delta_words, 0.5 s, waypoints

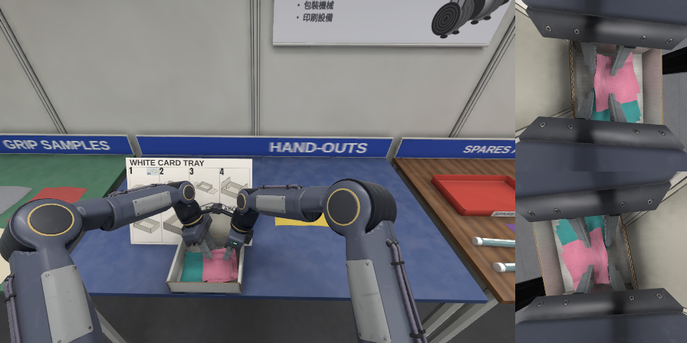R -94 670 452, -36 93 -10, 14 16 98, 26. L -152 670 459, 32 93 -20, -14 -17 -98, 26. Base. Camera 1512, 0 61 80, 100 0 0

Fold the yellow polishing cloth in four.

R right 1 up 27 away 6 tipaway 2 ccw 1 tipright 1 L left 1 up 27 away 7 open 3 B500500500
